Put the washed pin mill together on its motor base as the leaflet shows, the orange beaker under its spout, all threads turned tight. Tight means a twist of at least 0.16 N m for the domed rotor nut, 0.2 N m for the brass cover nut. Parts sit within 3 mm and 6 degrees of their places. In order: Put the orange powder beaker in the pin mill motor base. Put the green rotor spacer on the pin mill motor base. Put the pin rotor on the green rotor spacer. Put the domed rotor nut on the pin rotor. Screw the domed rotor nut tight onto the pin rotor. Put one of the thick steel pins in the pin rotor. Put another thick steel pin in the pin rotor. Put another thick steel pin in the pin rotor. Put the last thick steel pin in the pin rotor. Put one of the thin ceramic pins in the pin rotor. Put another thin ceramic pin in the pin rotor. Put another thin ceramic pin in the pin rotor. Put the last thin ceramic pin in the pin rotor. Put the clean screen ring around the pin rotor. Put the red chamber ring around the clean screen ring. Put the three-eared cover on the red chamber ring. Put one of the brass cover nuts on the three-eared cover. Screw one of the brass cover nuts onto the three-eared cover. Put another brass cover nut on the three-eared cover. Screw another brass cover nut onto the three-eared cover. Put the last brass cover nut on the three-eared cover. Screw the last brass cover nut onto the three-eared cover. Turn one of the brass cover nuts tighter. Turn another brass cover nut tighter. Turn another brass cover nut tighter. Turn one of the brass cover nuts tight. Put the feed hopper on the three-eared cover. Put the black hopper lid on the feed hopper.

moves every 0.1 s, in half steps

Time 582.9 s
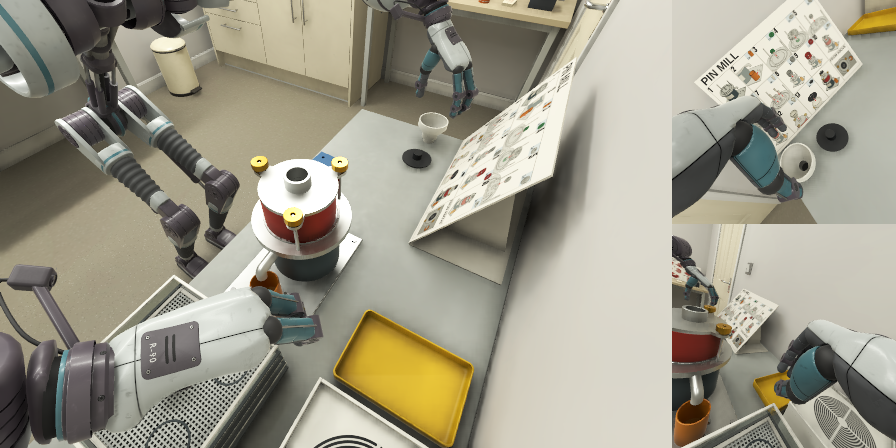C550 R481590283536587533589458516015t521540653i530576654m506575654e333544290 L564603439500600500435501576096t521500653i534384655m509384655e493564559

L505544496500498500500
L506546498
L502542499
L500532500
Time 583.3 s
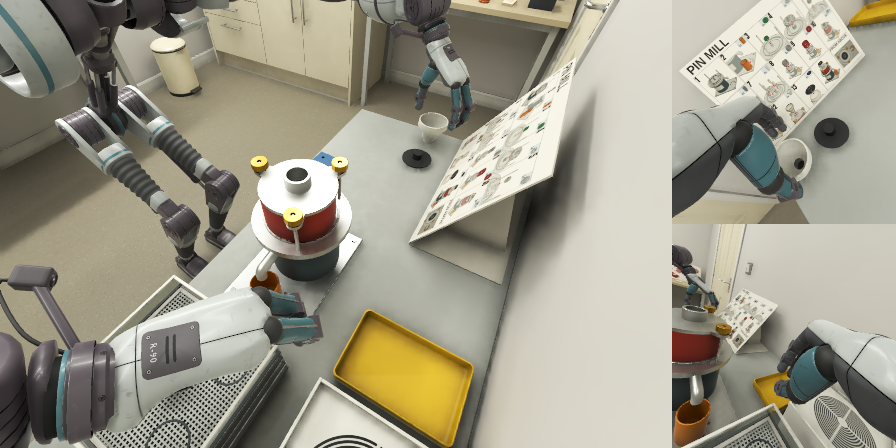C550 R482590283536587533589458516015t521540653i530576654m506575654e333544290 L565611438500600500434500575096t521500653i534384655m509384655e493567558

L500524500
L500516500t500497500i500502500m500501500e499498503
L500510500t500494500i500505500m500505500
L500502500500504500500t500491500i500508500m500508500
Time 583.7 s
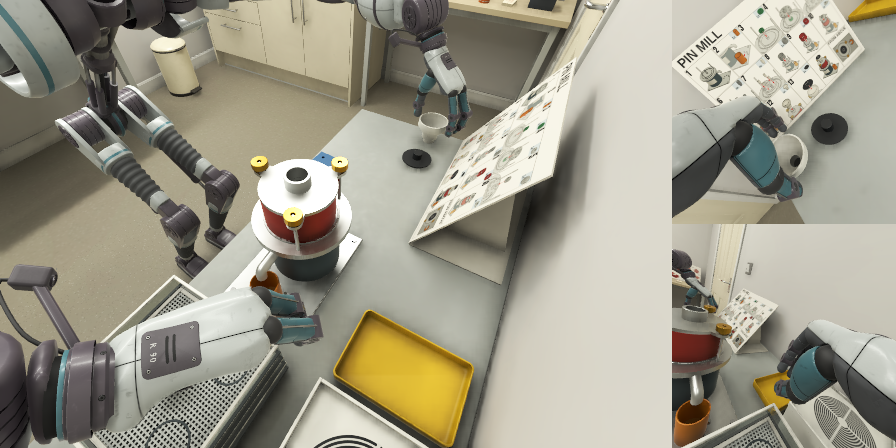C550 R482590283536587533589458516015t521540653i530576654m506575654e333544290 L565616438500600500434500575091t522498653i534386655m509385655e493568558

Lt500489500i500510500m500510500
Lt500489500i500511500m500511500
Lt500499500i500501500m500501500
Lt500496500i500501500m500500499
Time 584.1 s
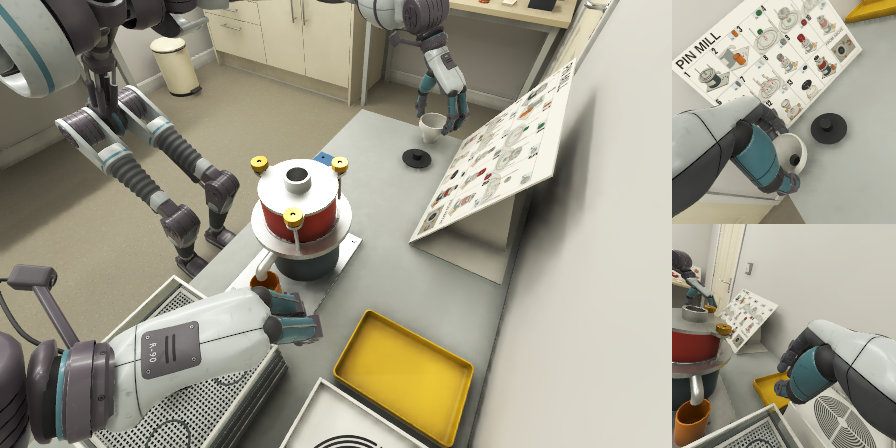C550 R481590283536587533589458516015t521540653i530576654m506575654e333544290 L565616438500600500435500576073t522489653i534396655m509395655e493568558

Lt500492500i499502500m500501499
Lt500491500i499504500m500504499
Lt500491500i500506500m500506500
hold
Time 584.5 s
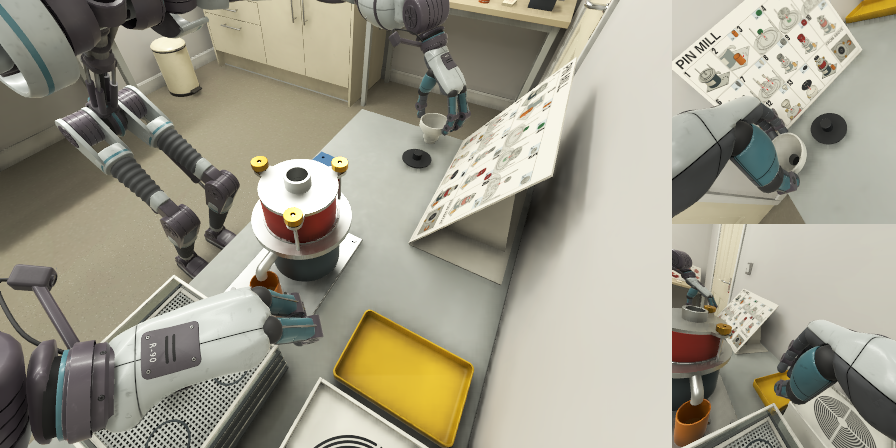C550 R481590283536587533589458516015t521540653i530576654m506575654e333544290 L565615438500600500435500576071t521487653i534395655m509395654e493568558

L500498500t501491500
L497490497
L492478491i499505500
L477468471
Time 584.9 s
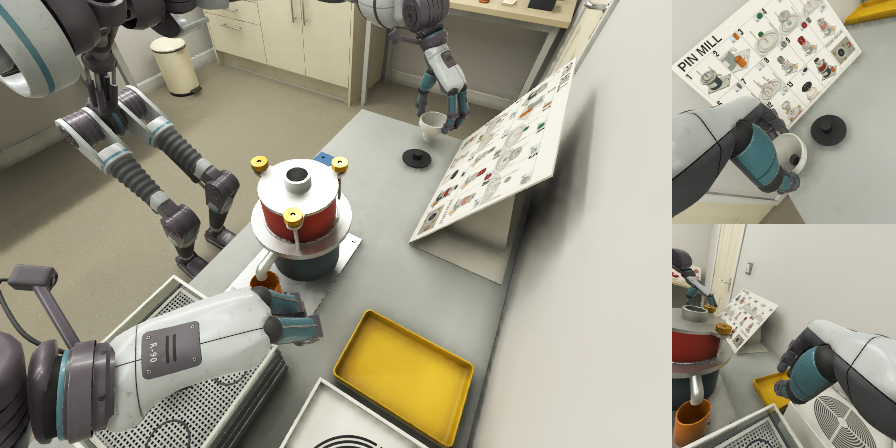C550 R482590283536587533589458516015t521540653i530576654m506575654e333544290 L564613438500600499435501576071t522487653i534396655m509396655e493567558

L459462450
L443454433
L438446426e520480461
L437442424e522476456
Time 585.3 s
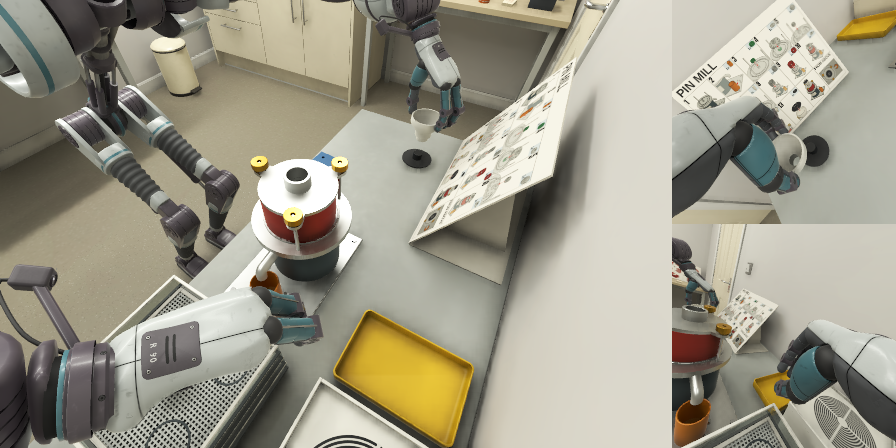C550 R482590283536587533589458516015t521540653i530576654m506575654e333544290 L555606427500600500435501576071t522487653i534396655m509396655e496565552

L438442426e523478451
L438442426e523480447
L441438427e522476445
L439438428500500500500e522476439
